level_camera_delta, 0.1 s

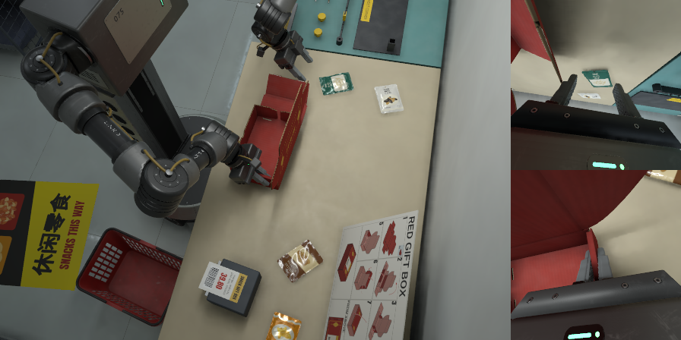R -82 1238 503, 55 82 -19, -33 0 -94, 9. L 52 1212 877, 54 82 -19, 34 0 94, 66. Base. Camera 1288, -8 91 40, 100 9 0

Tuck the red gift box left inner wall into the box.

R500502500500500500495 L501502497500500500500 B500500500
